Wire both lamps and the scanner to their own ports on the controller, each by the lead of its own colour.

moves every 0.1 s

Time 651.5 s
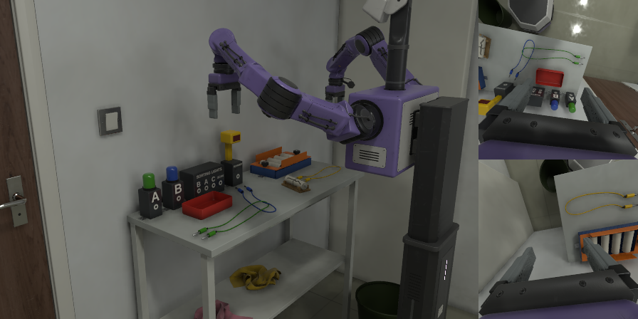C516 R610595774500600500435500424094e624510696 L488564604500600500435500424094e525540536

hold
B500500506
B500500521
L500500499 B500500541
R498499498 B500500555
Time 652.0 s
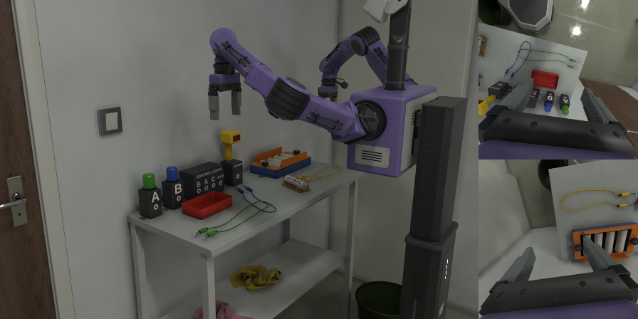C516 R598595772500600500440500420094e619510695 L489563594500600500440500420094e529540530

L499501496 B500500558
R498499498 B500500551
B500500536
R502501502
R503501503 L501498505
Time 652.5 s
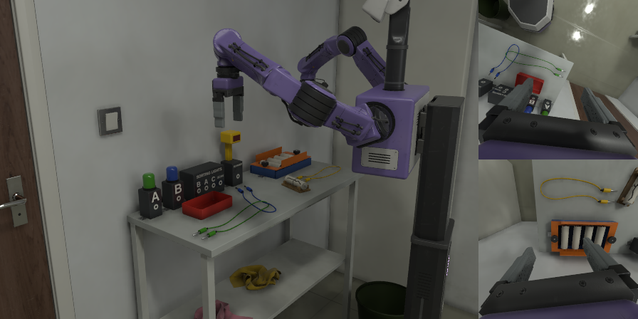C516 R576595765500600500451500413094e606511692 L492564573500600500451500413094e542540514

hold
hold
hold
hold
hold
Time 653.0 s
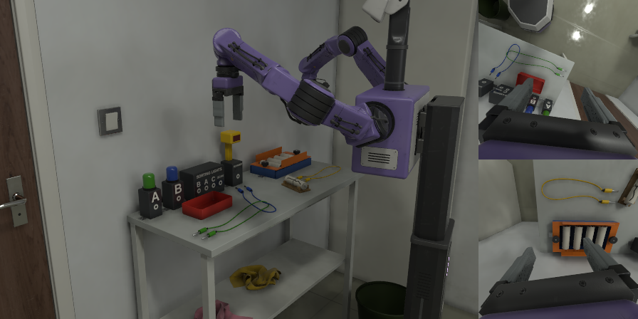C516 R577595765500600500451500413094e607510692 L492564575500600500451500413094e542540515

L501500500
hold
hold
hold
hold
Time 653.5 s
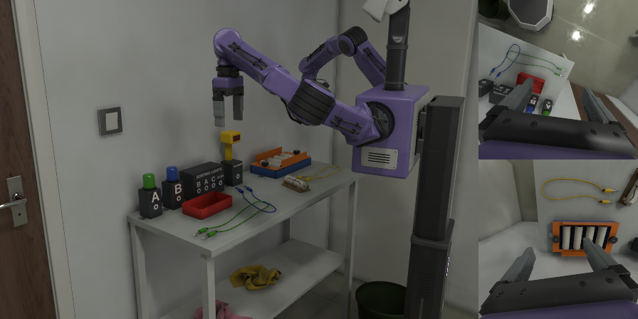C516 R577595765500600500451500413094e607510692 L492564575500600500451500413094e542540515

L500500500
L499501501500502501500
L497504503499505501500
L494507505498508502500
L491510508498512503500
L488513511498515504500e497495506
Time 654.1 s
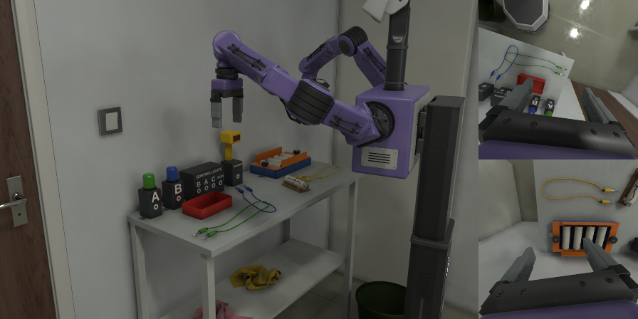C516 R577595765500600500451500413094e607510692 L490566576498600498444498417094e541540516

L486516514497519504500e496494508
L485520517497522505500e495493510
L483524521497526505500e493494511
L482527526498529506500e492495512
L482531530498532506500e491495514
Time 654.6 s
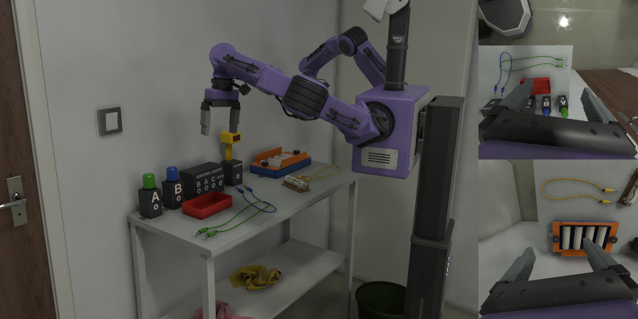C516 R577595765500600500451500413094e607510692 L483575584490599496420490442094e538537521

L483535535499535507500e491495515
L485539539500537507500e490495517
L488542544502539506500e489496519
L492546548503540506500e488498520
L494548551504542508500e488499521
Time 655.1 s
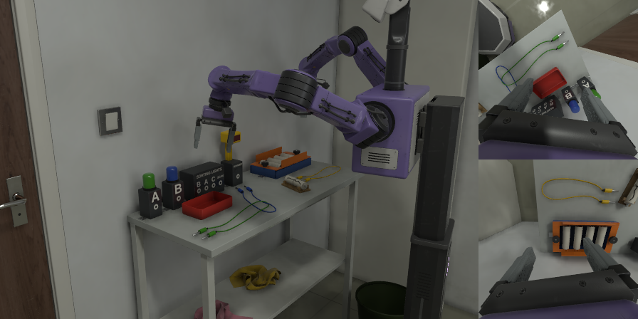C516 R577595765500600500451500413094e607510692 L477592602481598504402481493094e533534529

L494548552504546513500e488501520
L488541551501554522500e489505517
L480525548496562535500e491509509
L475503544492565546500e494512500
L478482542489563552500e497513493
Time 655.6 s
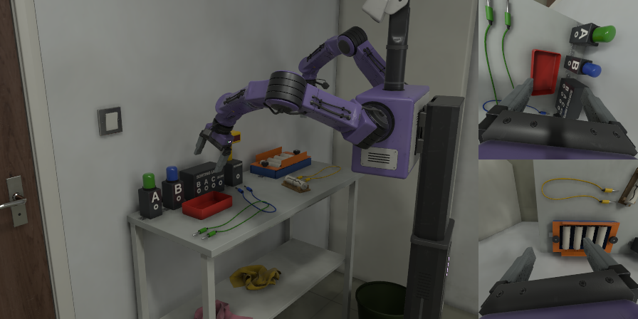C516 R577595765500600500451500413094e607510692 L471607621462590523431456558094e529536536

L487468544488561555500e499512490
L496458552487562559500e499511492
L506452561486564563500
L515453565485565564500
L525462562484564561500
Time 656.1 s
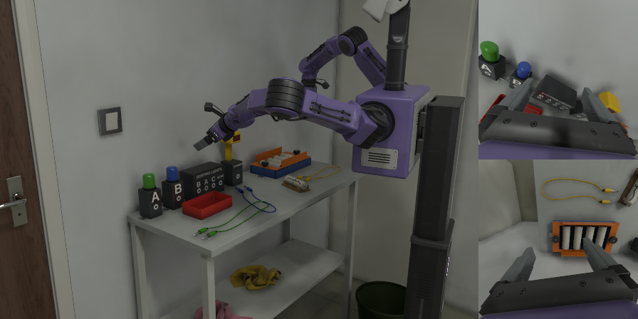C516 R577595765500600500451500413094e607510692 L468590646440547565559470575094e528540535

L533476553482561557500
L540492541481559554500
L545507529479558551500
L545522515477556548500e495499515
L541533502475554545500e496498515
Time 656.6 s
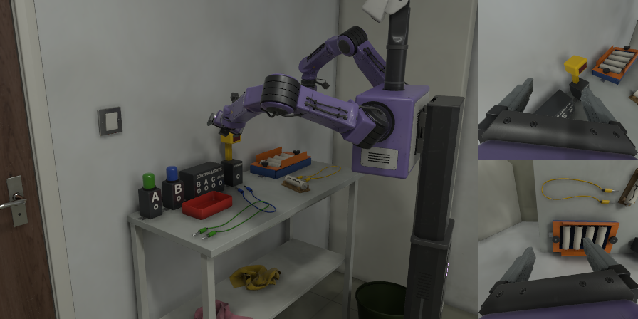C516 R577595765500600500451500413094e607510692 L483586663478537590590544504094e526538541

L534542489473552542500e496499515
L525546478472550538500e496498515
L516548468472548535500e496498515
L507547461472545531500e497498515
L499543456472542528500e498498514
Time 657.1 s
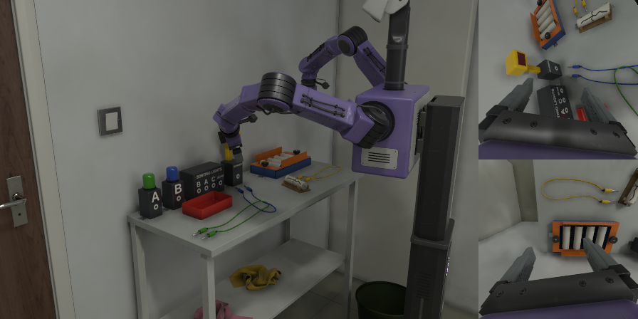C516 R577595765500600500451500413094e607510692 L496607655514573568518565426094e524538547

L491536453472538525500e498498513
L486529453473534522500e498498512
L482523455474530519500e498498512
L480517458476526516500e499498511
L479511462478522513500e499499510
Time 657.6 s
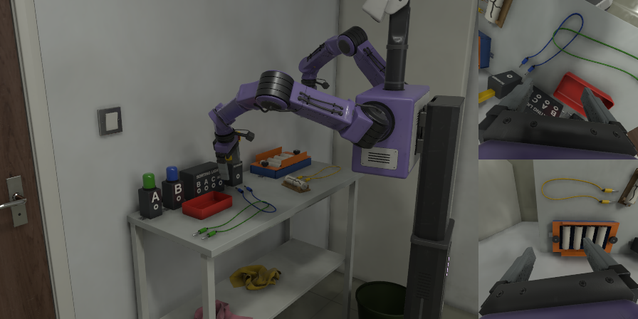C516 R577595765500600500451500413094e607510692 L490620635510596526458528414094e523537552

L481507467481519511500e499499508
L483504474484515509500e499500507
L486501480488511507500
L490500486491508505500
L495499492
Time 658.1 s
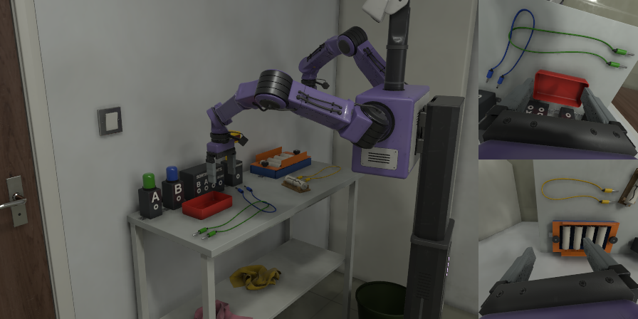C516 R577595765500600500451500413094e607510692 L483622624502600503439503421094e523537555

hold
hold
hold
L496506502
L491514504
L484524508
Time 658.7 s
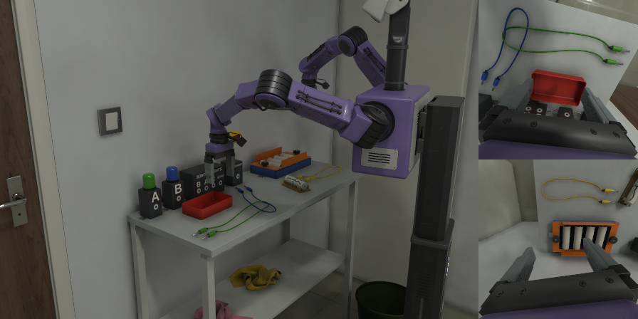C516 R578595765500600500451500413094e607510692 L481624623500600500436500423094e522538556

L481530510
L482528510500499500500e492521519
L486521507e494517514
L492511504e497510507
Le499504502
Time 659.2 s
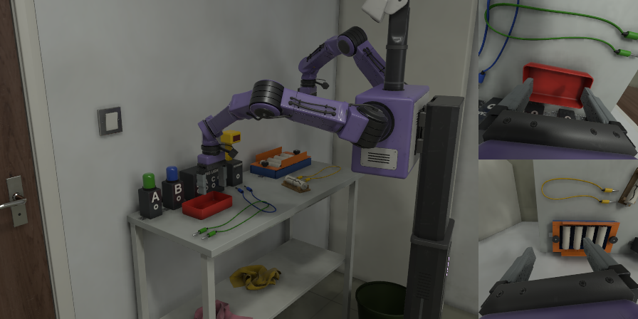C516 R577595765500600500451500413094e607510692 L474634626500600500437500422094e519545564

hold
hold
hold
L500510500
L500520500
